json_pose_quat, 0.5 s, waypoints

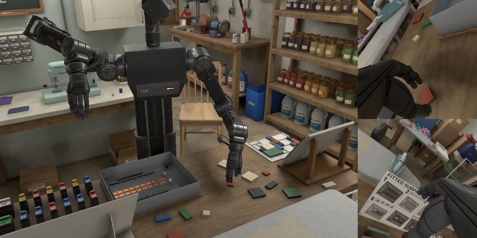R 490 -288 461, 0 0 -100, 100 0 0, 81, tips 13 -10 103, 18 89 104, 3 90 105, -11 90 102, -24 88 86. L 387 256 38, 0 0 -100, -88 48 0, 38, tips 12 -14 104, 20 -64 105, 5 -64 105, -8 -34 56, -18 -33 50. Base. Camera 1478 -191 837, -90 19 -41, 22 98 -3
{"right": {"position": [0.490, -0.288, 0.461], "rotation": [0.001, -0.707, -0.707, 0.000], "gripper": 0.081, "thumb": [0.013, -0.010, 0.103], "index": [0.018, 0.089, 0.104], "middle": [0.003, 0.090, 0.105], "ring": [-0.011, 0.090, 0.102], "little": [-0.024, 0.088, 0.086]}, "left": {"position": [0.387, 0.256, 0.038], "rotation": [0.000, 0.509, -0.861, 0.000], "gripper": 0.038, "thumb": [0.012, -0.014, 0.104], "index": [0.020, -0.064, 0.105], "middle": [0.005, -0.064, 0.105], "ring": [-0.008, -0.034, 0.056], "little": [-0.018, -0.033, 0.050]}, "base": [0.000, 0.000, 0.000]}

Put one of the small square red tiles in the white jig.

{"right": {"position": [0.491, -0.288, 0.461]}, "left": {"position": [0.393, 0.255, 0.014], "rotation": [0.000, 0.515, -0.857, 0.000], "gripper": 0.029, "thumb": [0.012, -0.020, 0.104], "index": [0.020, -0.058, 0.105], "middle": [0.005, -0.058, 0.105], "ring": [-0.008, -0.034, 0.055], "little": [-0.017, -0.032, 0.050]}}
